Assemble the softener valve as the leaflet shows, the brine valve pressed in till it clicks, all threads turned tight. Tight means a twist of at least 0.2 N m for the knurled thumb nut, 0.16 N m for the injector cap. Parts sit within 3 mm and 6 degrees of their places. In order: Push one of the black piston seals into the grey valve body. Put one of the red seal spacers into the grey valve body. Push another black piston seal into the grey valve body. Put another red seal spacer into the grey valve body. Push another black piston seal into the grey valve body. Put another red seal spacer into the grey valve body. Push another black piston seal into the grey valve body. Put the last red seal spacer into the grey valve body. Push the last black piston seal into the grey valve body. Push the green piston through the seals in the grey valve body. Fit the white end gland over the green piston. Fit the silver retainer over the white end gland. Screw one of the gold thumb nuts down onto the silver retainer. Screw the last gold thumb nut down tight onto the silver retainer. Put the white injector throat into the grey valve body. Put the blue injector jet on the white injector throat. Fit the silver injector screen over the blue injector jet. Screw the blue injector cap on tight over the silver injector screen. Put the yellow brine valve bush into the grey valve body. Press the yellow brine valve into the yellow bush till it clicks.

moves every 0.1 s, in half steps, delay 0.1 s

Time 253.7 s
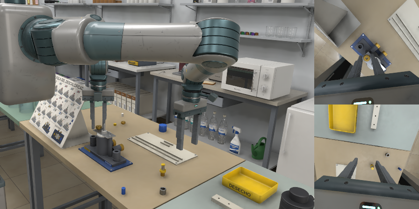C515 R530609503500600500426500432071e530509424 L439614551499600500597501523033e418511625

L498500499501354498500e486540513
L496500498500352500500
L497498501500352500500
L497496501500352500500e483544510
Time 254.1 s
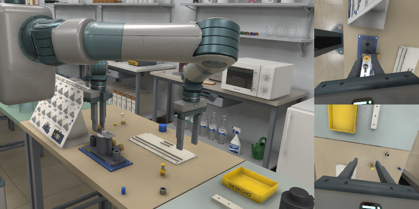C515 R530609503500600500426500432071e530509424 L439615551500600500546500589033e415519627

L497498501502356501500
L496500498500370500500
L496500498500392500500
L498500499501430498500
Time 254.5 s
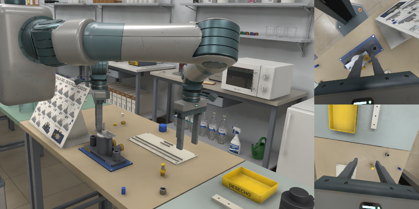C515 R530609503500600500426500432071e530509424 L439614551499600500464500593033e412526629

L497500501503470499485
L497500501501520498500e503490497
L496502498500562500500
L496502498500602500500e512462497
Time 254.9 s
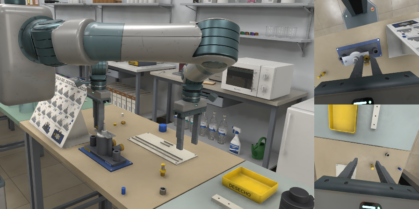C515 R530609503500600500426500432071e530509424 L439614551500600500440500580025e412529629

L496502498500628500500
L496502498500642500500
L496502498500646500500e518452488
L496502498500648500500
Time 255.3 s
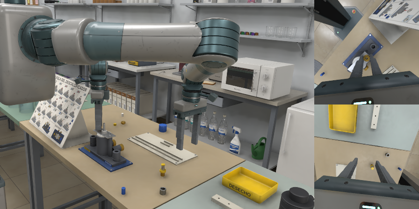C515 R530609503500600500426500432071e530509424 L439614551500600500503500600025e414523628

L496502500500648500500
L496502500500648500500e517452486
L496502500500648500500
L496502500500648500500
